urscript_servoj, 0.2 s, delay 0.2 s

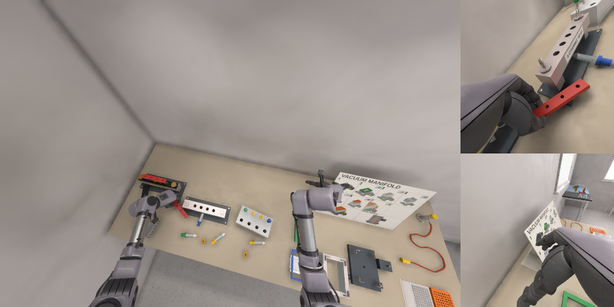R joints -6 7 114 -32 -86 107, 429 -412 291, 52 -2 -86, -12 -99 -5, 96, tips 15 -12 123, 26 105 124, 5 106 125, -16 106 122, -40 102 103. L joints -2 19 77 55 -57 -65, 393 323 35, -3 -3 -100, -69 73 0, 17, tips 15 -30 124, 22 -63 125, 5 -62 125, -12 -42 56, -28 -39 52. Torso joints 723. Base. Head 0 62. Camera 224 0 968, 47 0 -88, 0 -100 0
servoj([-0.1030, 0.1210, 1.9850, -0.5581, -1.4953, 1.8594]) # right
rq_move(0) # right
set_thumb([0.015, -0.012, 0.123]) # right
set_index([0.026, 0.105, 0.124]) # right
set_middle([0.005, 0.106, 0.125]) # right
set_ring([-0.016, 0.106, 0.122]) # right
set_little([-0.040, 0.102, 0.103]) # right
servoj([-0.0296, 0.3251, 1.3361, 0.9587, -0.9987, -1.1343]) # left
rq_move(209) # left
set_thumb([0.015, -0.030, 0.124]) # left
set_index([0.022, -0.063, 0.125]) # left
set_middle([0.005, -0.062, 0.125]) # left
set_ring([-0.012, -0.042, 0.056]) # left
set_little([-0.028, -0.039, 0.052]) # left
set_torso([0.723])
set_base([0.000, 0.000, 0.0000])
set_head([-0.0014, 1.0806])

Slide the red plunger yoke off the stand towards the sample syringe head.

servoj([-0.0059, 0.3691, 1.2831, 1.0215, -0.9979, -1.1764]) # left
rq_move(248) # left
set_thumb([0.016, -0.043, 0.120]) # left
set_index([0.021, -0.057, 0.123]) # left
set_middle([0.005, -0.055, 0.122]) # left
set_little([-0.027, -0.039, 0.052]) # left
